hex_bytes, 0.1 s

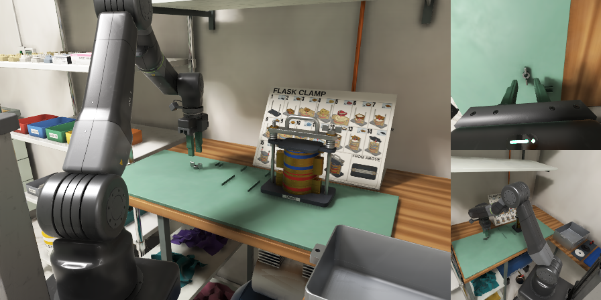R -110 371 1062, 0 100 0, 51 0 86, 34. Base. Camera 448, -1 33 94, 100 2 0

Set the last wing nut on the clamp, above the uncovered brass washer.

80180180F800800800B11800800800
